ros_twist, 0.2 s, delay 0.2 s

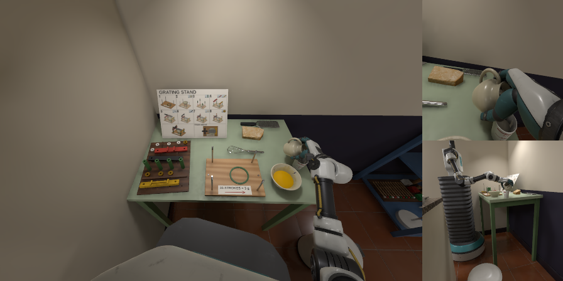R 608 -295 969, 44 39 -81, 90 -16 41, 80, tips 14 0 124, 21 94 125, 4 96 125, -13 91 121, -27 92 108. Base. Head 14 49. Camera 68 15 1549, 64 17 -75, 25 -97 0

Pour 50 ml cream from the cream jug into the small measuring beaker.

twist: {linear: {x: 0.045, y: 0.020, z: -0.011}, angular: {x: -0.60, y: 0.22, z: 0.29}}
gripper: {position: 0.066}
thumb: {thumb_x: 0.008, thumb_y: 0.001, thumb_z: 0.000}
index: {index_x: 0.000, index_y: 0.000, index_z: 0.000}
middle: {middle_x: 0.000, middle_y: 0.000, middle_z: 0.000}
ring: {ring_x: 0.000, ring_y: 0.000, ring_z: 0.000}
little: {little_x: 0.000, little_y: 0.000, little_z: 0.000}
cmd_vel: {linear: {x: 0.000, y: 0.000}, angular: {z: 0.00}}
head: {pan: 0.00, tilt: 0.00}
